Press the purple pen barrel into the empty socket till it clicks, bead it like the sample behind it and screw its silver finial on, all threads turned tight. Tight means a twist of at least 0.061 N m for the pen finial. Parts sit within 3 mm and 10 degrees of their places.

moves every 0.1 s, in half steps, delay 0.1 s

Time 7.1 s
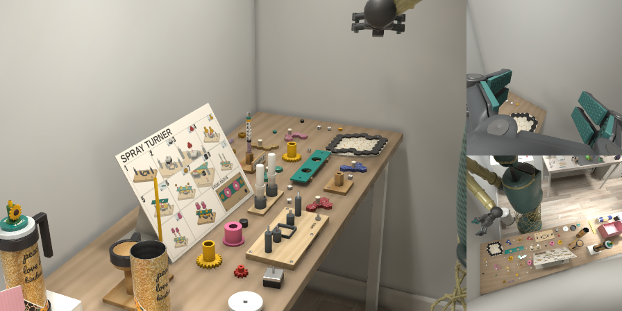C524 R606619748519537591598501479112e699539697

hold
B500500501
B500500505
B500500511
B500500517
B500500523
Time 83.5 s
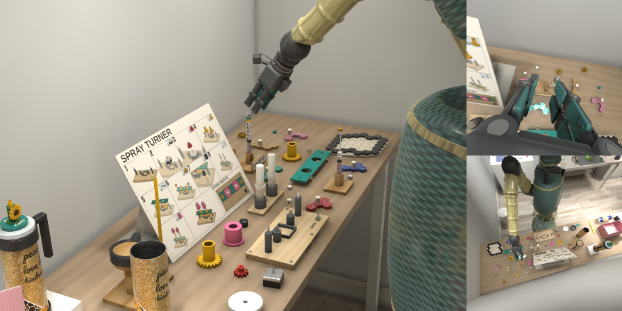C524 R510668723455582535561500579032e599545635

R401518546501512502500e404566500
R412536544501510502500e418572512
R421550539503508501500e435572528
R439564530501508502500e450568533
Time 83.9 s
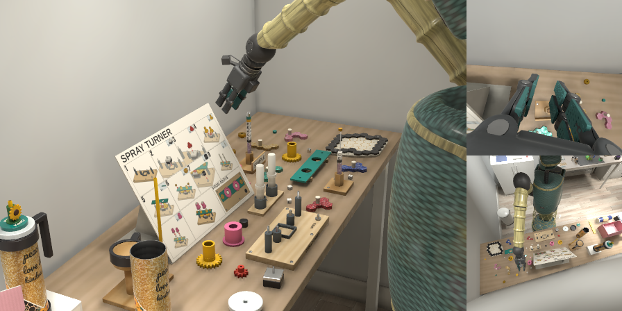C524 R489672733458582538567500574032e579559635

R455570523501506502500e458562530
R470578516e464560526
R479580512501502502500e471554525
R491584508
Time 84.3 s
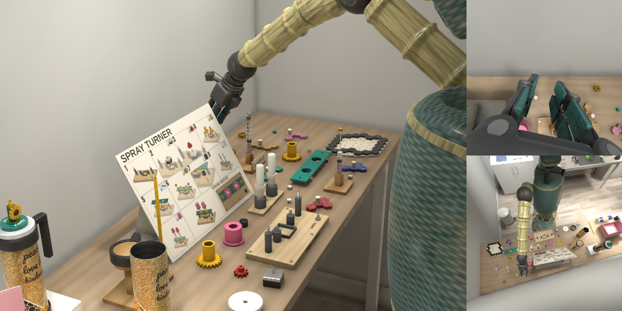C524 R478687738459582540570500572032e569573641

R497584502
R499586498e475550513
R501582497
R501566497
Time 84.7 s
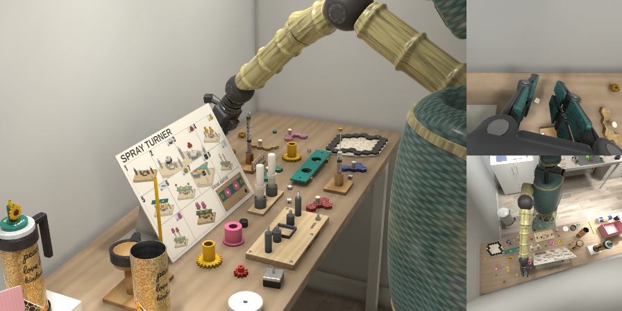C524 R477705739459582540570500571032e563584645

R501542502e484526505
R503522501e487516498
R500510500e497506499
Re498504501
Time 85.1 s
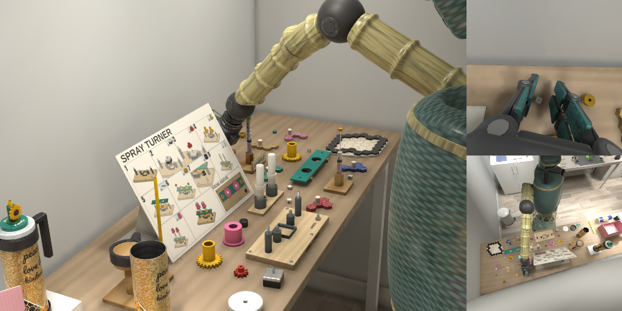C524 R477715739459582540570500571032e560590647

hold
hold
hold
R497512499500502500495
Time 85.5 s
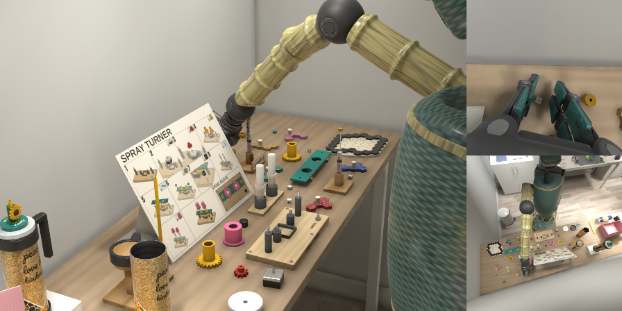C524 R477716739459582540570500571032e560591647

R496522500500504500500e491518501
R496522500e492518502
R498514501e497510502
R500510500e498508504
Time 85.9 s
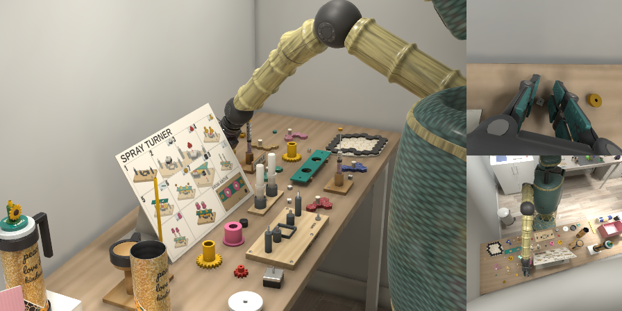C524 R476720739460582541572500570027e559594647

R500510500e498508504
R500508500e498504501
Re500502500
hold
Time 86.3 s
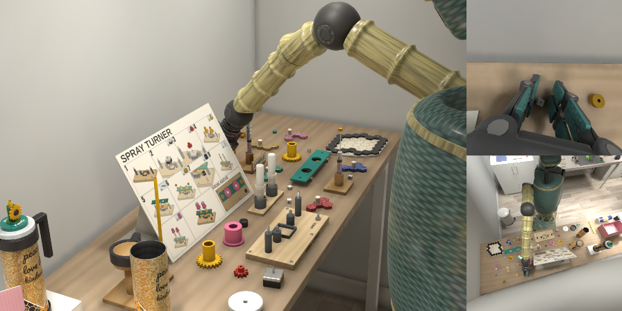C524 R476721739460582541572500570027e558595647

hold
hold
R501504497500500500490
R502504499500500500490
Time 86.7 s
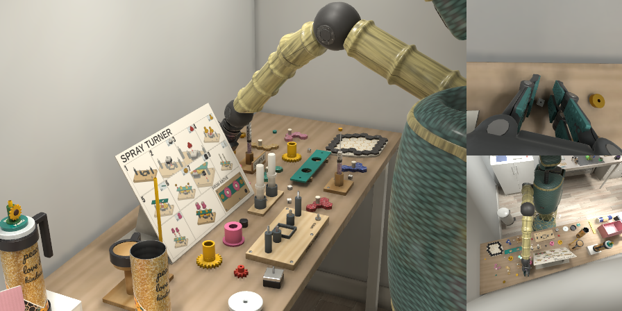C524 R476721739460582541572500570027e558595647

R500504500500500500475
hold
hold
hold
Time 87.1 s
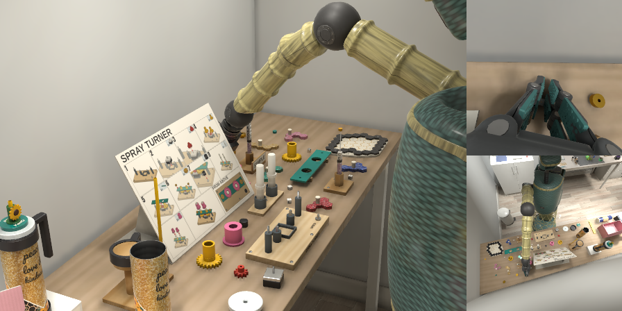C524 R476721739460582541572500570011e558595647

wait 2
R500478500
R500450500e513466490
R502416499e521448485
R503398498e526438482
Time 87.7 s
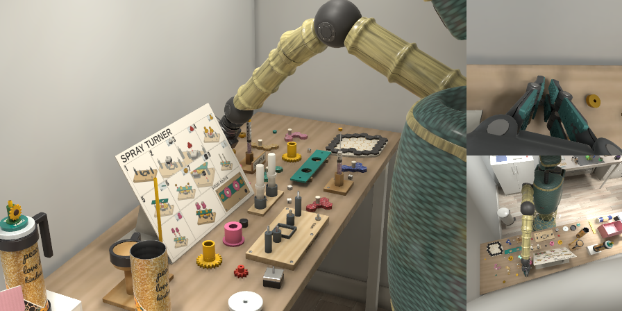C524 R476717739460582541572500570011e559592646

R509390495e534430479
R518390491500498500500e540426478
R536396483500496500500
R553404475499494498500
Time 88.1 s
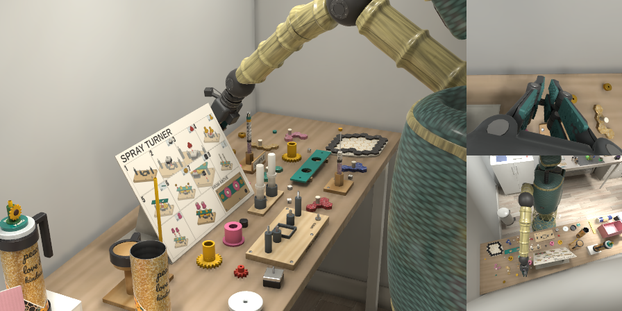C524 R478694738459582541571500570011e566577642

R568422466499492498500e567416476
R583442459497490499500e580418485
R594462455498488501500
R598476453500488500500
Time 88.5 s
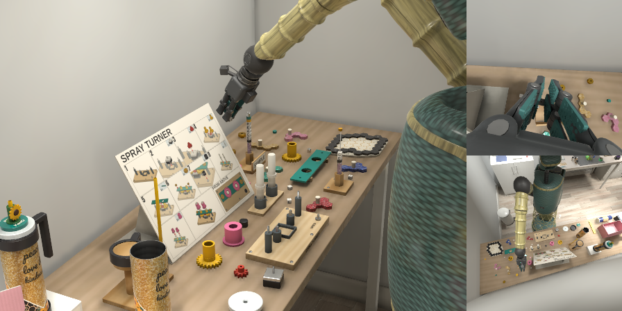C524 R492677731458582539567500574011e581559637

R601486450499488498500
R601490450499486498500
R603490449497486499500
R604492451497488499500
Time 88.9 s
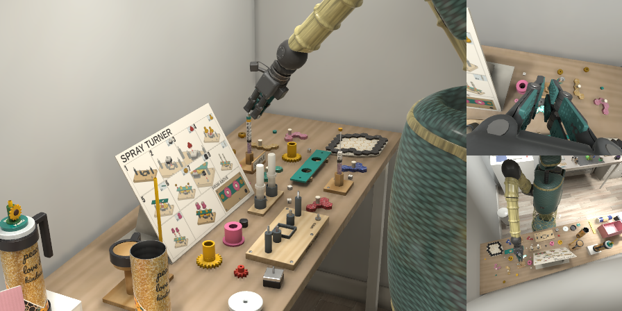C524 R513673720454581535560499580011e603545639

R603492449499488498500
R601492450499488498500
R603492449499488498500
R604492451497488499500
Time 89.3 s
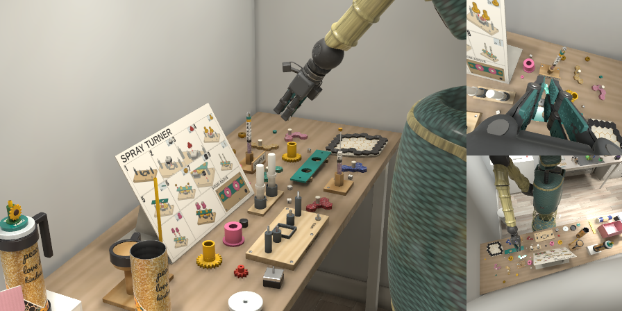C524 R535671710451581531553499585011e628537640

R601492450497488499500
R598492453499488498500
R583500459499490498500
R561510470499492498500
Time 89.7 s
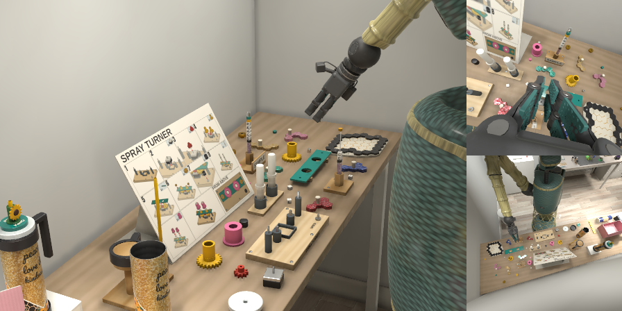C524 R557669699448582526545500589011e653533639

R535522484
R515528493
R503522498
R502512499
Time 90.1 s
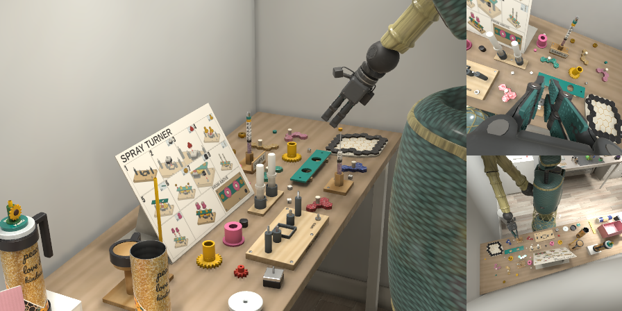C524 R565672695448582524542500591011e661533640

hold
hold
hold
hold
hold
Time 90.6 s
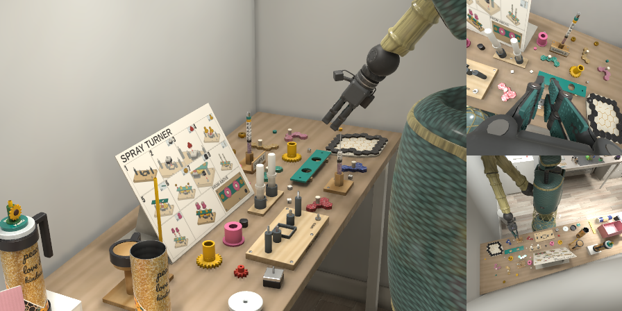C524 R566674695448582524542500591011e661534642

R510502501
R520504502
R517508501
R507510500
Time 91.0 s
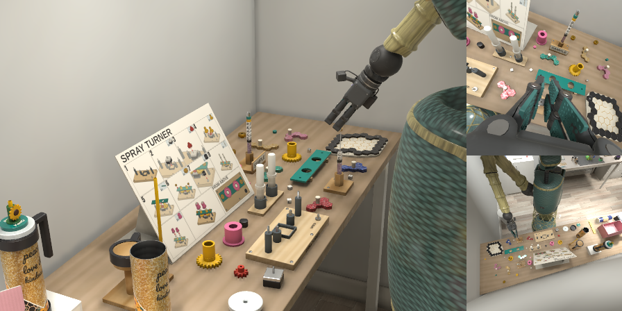C524 R568675695448582524542500591011e663534642

R500512500
R499510498
hold
R500502500
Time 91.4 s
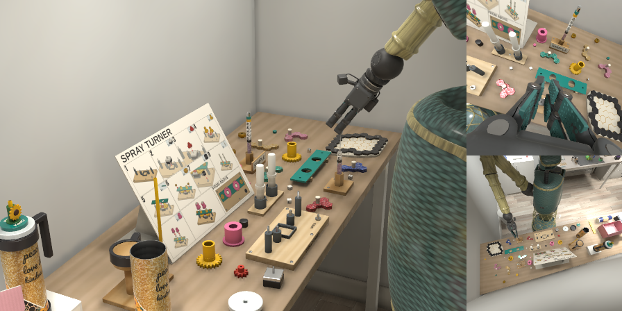C524 R569677695448582524542500591011e664536644

hold
hold
R500522500
R502544499
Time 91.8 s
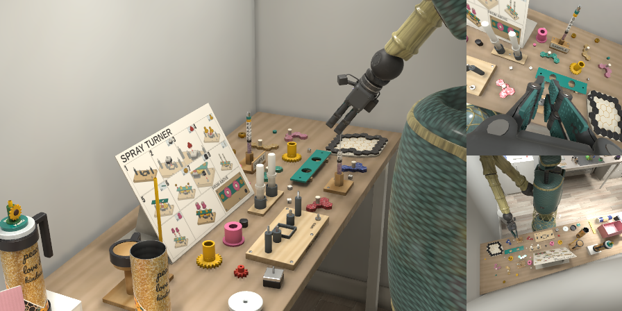C524 R569677695448582524542500591011e664536645

R501560502
R501558502
R502542499
R501524497
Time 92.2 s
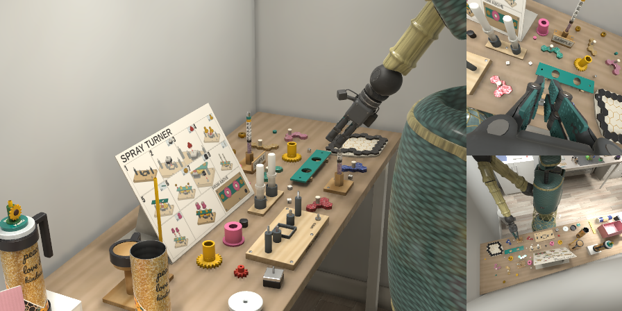C524 R569689696448582524542500591011e662542655

R501510497
R500504500500498500521
R500500500
R500500500500500500500
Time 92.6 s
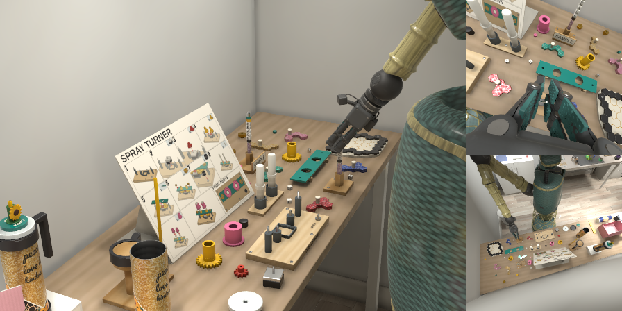C524 R569692696448582524541500591015e662545658

R499498498
hold
hold
hold
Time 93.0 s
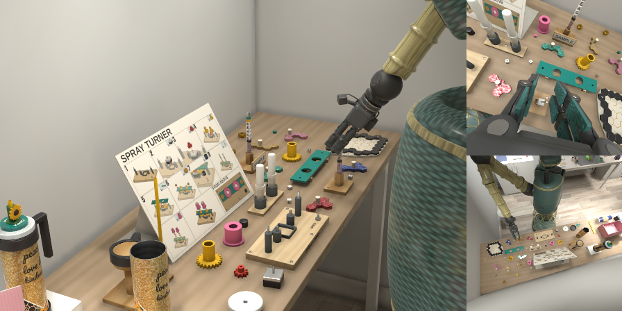C524 R569691695448582524541500591032e662545658

R502478499
R503452498
R504424495
R508410498
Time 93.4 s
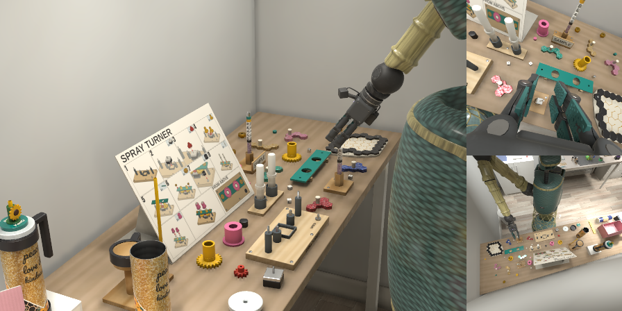C524 R570685695448582524541500591032e663542654

R516410511500504500500
R525424529500508500500e522466433
R538464554500514500500e516488472
R546508572500520500500e506506513
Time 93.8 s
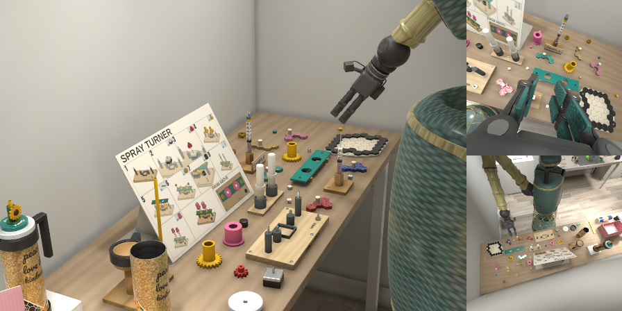C524 R574667699448582526545500589032e668532637

R537554562500516500500e497526553
R523584538500510500500
R509604515
R502608503e486560593
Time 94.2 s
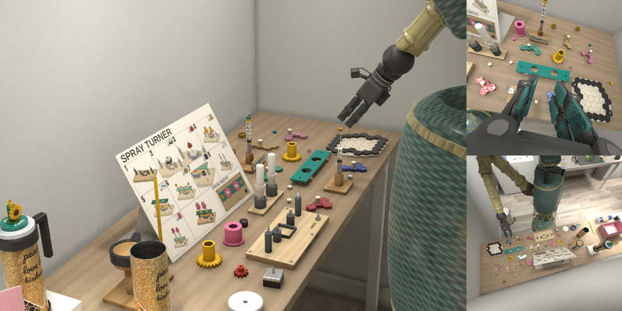C524 R581680710451582530554500584032e669537646

R502608499e484564589
R499604498e486570588
R499598498e490572583
R502590499e492570575
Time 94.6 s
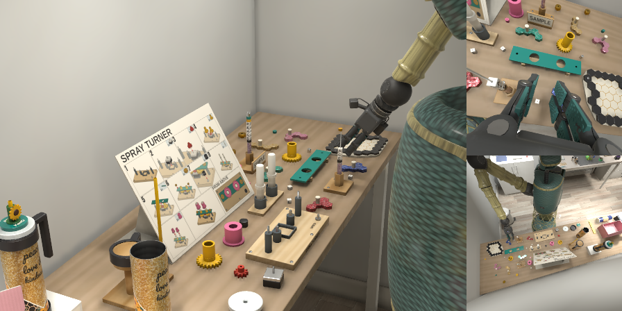C524 R581703711451582531554500584032e666551666

R501566497e495554554
R501540497e496534533
R501520497e499518517
R499508498e500510507
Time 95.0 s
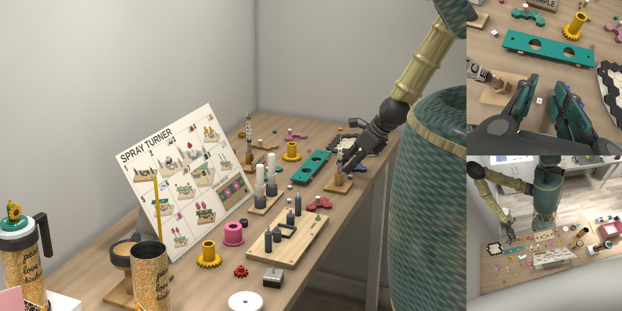C524 R581716710451582531554500584032e664562678

Re501504502
hold
hold
R497512499500502500495
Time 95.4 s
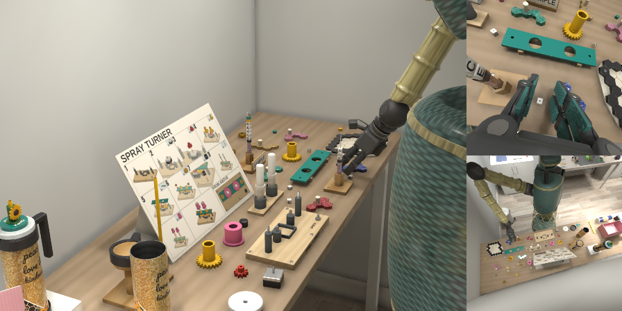C524 R581716710451582531554500584032e665564679

R496524500
R496524500
R498514501
R502510499
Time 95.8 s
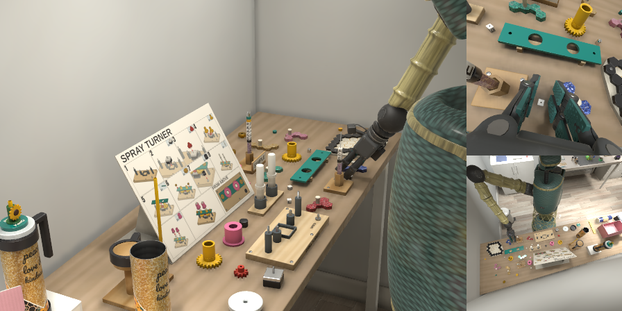C524 R580721711452582531555500584027e663567682

R500508500
R500506500
R498504501500502500490
R498504501500502500490
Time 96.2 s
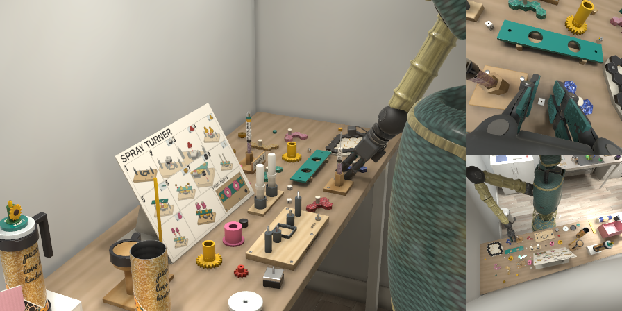C524 R581722710452582532555500584027e663568683

R499504498500500500475
hold
R500502500
hold
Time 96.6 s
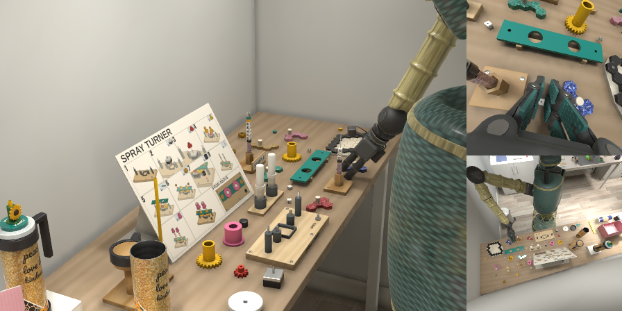C524 R581722710452582532555500583011e663568683

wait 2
R500480500
R500456500
R499426498
R498408497
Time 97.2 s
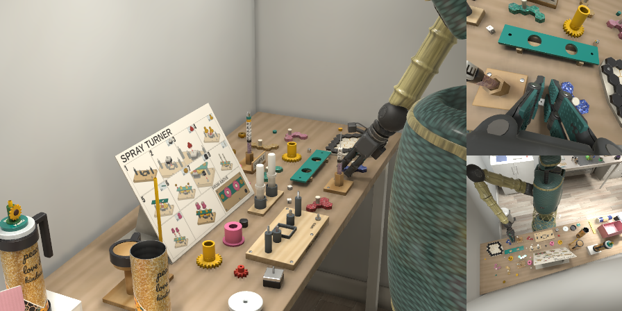C524 R581718711452582532555500583011e664565680

R497398499
R498396501
R496396498
R493396492500498500500
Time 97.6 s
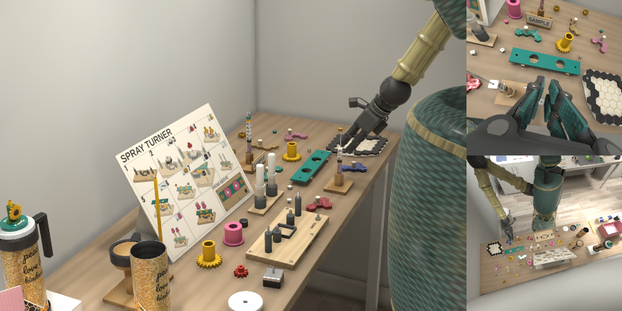C524 R581697710452582532555500584011e667549663

R489398486500496500500
R482404478499492498500
R468428459499488498500
R455456441500484500500
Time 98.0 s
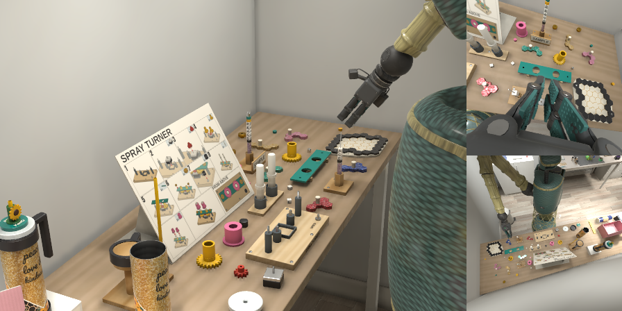C524 R579675707451582530552500585011e667535643

R457488444500484500500
R468508459500486500500
R481522476
R494526490
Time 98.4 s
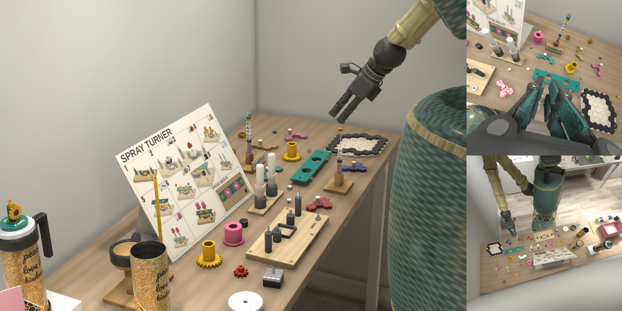C524 R570670696449582525543499590011e664532637

R498518497498498501500
R499508498
hold
hold
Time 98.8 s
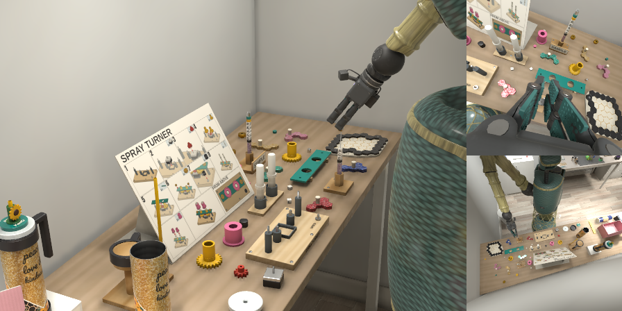C524 R569674695448582523541500591011e665534642

hold
hold
R498506501
R498510501
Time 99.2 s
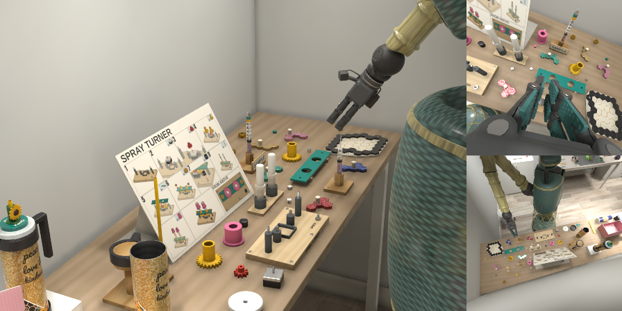C524 R569674695448582523541500591011e665534642

R498510501
R499508498
R499506498
R500506500
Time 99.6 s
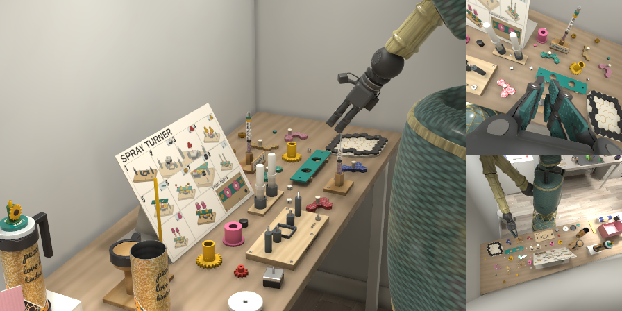C524 R569676695448582523541500591011e664535644

R500504500
hold
hold
R499518498
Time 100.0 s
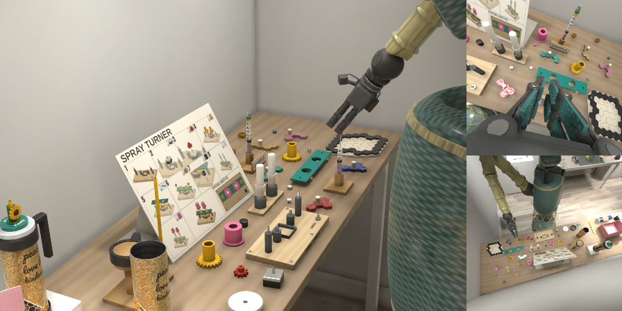C524 R569677695448582523541500591011e664536645

R500538500
R498548501
R498544501
R499534498
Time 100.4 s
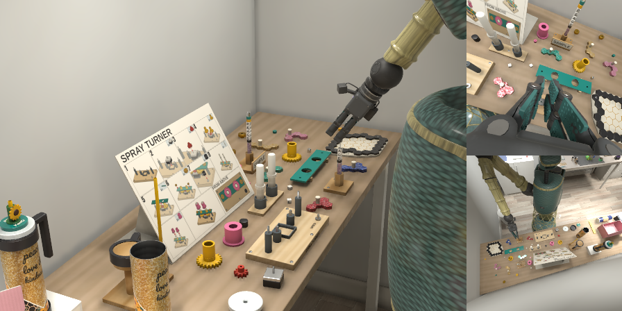C524 R569685695448582523541500591011e663539651

R500520500e494512518
R500508500e494504506
R501502497500500500521e498500501
hold
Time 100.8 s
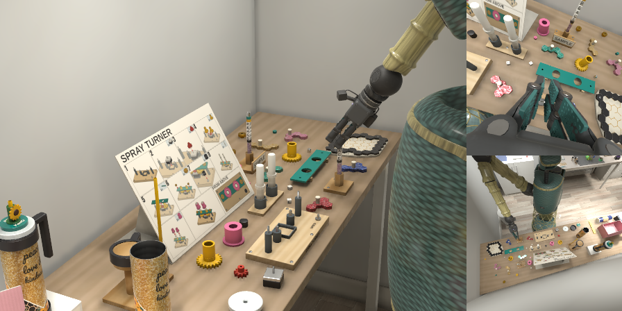C524 R569689695448582523541500591011e662542655

R500500500
hold
hold
hold
R502476499
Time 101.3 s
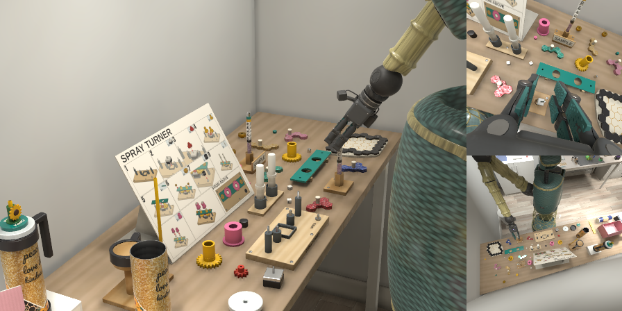C524 R569689695448582523541500591032e662542656

R503450498
R506422494
R501410495
R474426507
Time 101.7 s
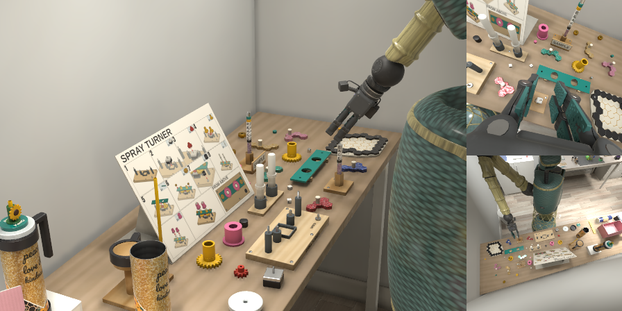C524 R570679695448582523541500591032e665537647

R441456519501498497500
R415488530500498496500
R403508533498498497500
R399516533498498497500
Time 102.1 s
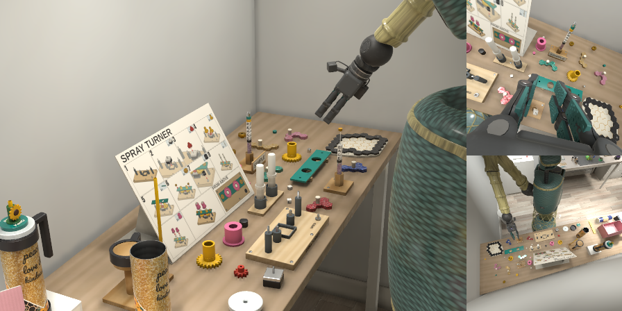C524 R559668698449583523541500591032e655532639

R400516535498498497500e402526527
R397516534498498497500e406530527
R399516533500498496500
R400516535501498497500
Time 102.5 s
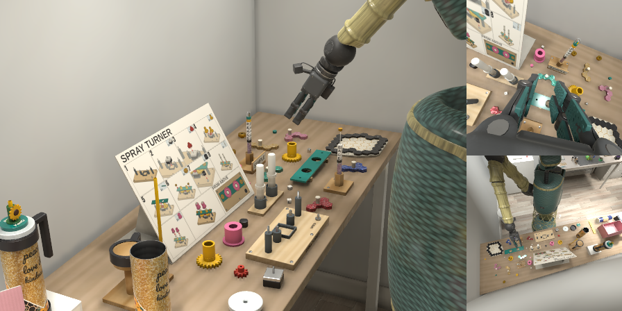C524 R538672706452585520539500592032e633537644

R399516533499498498500
R398516536499498498500
R398516536499498498500
R399516533500498496500e415550514
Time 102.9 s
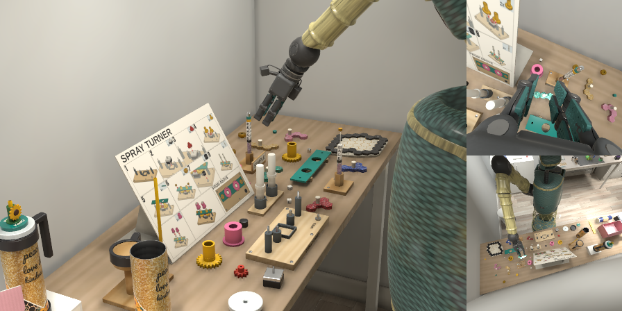C524 R516675713454587519538500593032e612545646

R400520532500498496500e418556515
R403528533499498498500e418562515
R405538532499498498500e420568518
R416554528e426574521
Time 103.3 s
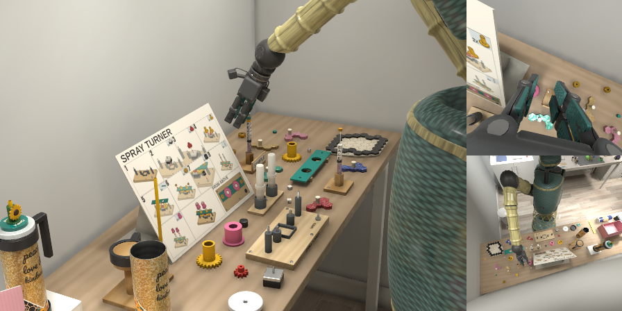C524 R494680720456588517536500593032e593557649

R432574523502498499500e436576525
R461592512e453570531
R484602505
R497602495
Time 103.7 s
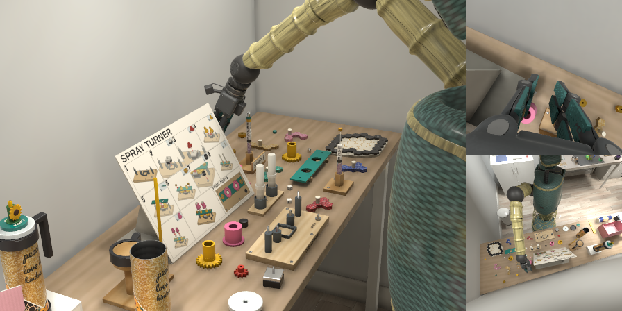C524 R479694725458589516535500594032e579573653

R497592490
R494568487500500500500
R495542489
R498518492
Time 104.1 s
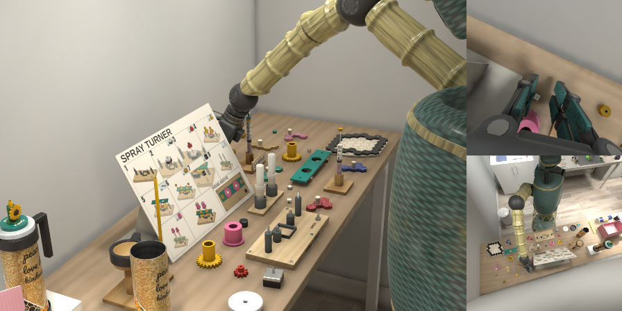C524 R478714723458589516535500594032e574584658

R500510496
hold
hold
R502498499
